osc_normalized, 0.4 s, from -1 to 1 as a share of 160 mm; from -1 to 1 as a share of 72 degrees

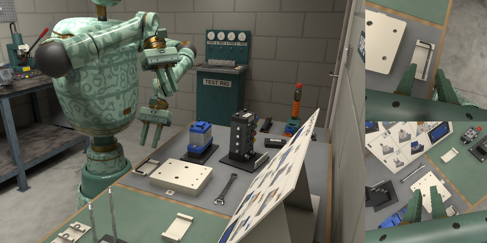R 516 -267 294, 51 -27 -82, -46 -89 0, 17. L 404 -227 79, 2 -58 -82, -100 -6 2, 36. Base. Camera 908 -1000 506, -41 84 -35, 90 43 0

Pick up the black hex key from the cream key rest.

[0.000, 0.000, 0.000, 0.000, 0.000, 0.000, 0.70, -0.031, -0.128, -0.112, 0.000, -0.001, -0.039, 0.35, 0.000, 0.000, 0.000]
